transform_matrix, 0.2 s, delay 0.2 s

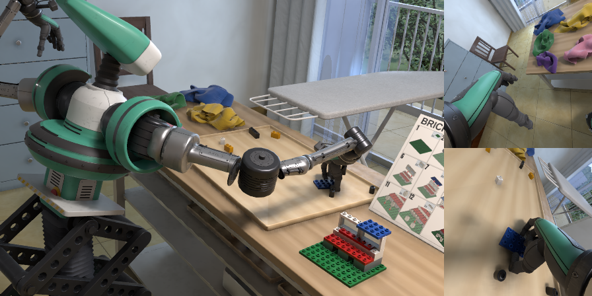R 604 -450 2, 0 1 -100, 56 83 1, 26, tips 16 18 106, 16 76 107, 6 44 71, -10 40 62, -21 39 56. L 196 471 289, -2 0 -100, -90 -43 2, 96, tips 15 12 123, 21 -106 124, 4 -106 125, -13 -107 122, -28 -104 102. Base. Camera -658 -1230 719, 66 65 -39, 72 -70 5
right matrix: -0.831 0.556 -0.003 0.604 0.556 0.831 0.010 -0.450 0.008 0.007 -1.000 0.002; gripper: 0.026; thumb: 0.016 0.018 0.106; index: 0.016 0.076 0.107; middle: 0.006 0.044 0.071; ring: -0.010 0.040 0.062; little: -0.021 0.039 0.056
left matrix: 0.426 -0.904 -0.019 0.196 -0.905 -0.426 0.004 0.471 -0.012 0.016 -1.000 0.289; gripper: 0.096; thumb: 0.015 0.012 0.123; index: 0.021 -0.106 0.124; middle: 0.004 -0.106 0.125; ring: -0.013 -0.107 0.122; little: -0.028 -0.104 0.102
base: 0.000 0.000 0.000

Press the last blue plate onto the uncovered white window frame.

right matrix: -0.832 0.555 -0.005 0.603 0.555 0.832 0.009 -0.450 0.009 0.005 -1.000 0.012; gripper: 0.011; thumb: 0.017 0.025 0.105; index: 0.017 0.069 0.106; middle: 0.006 0.044 0.066; ring: -0.009 0.041 0.058; little: -0.021 0.040 0.053
left matrix: 0.426 -0.904 -0.020 0.196 -0.905 -0.426 0.004 0.471 -0.012 0.016 -1.000 0.289
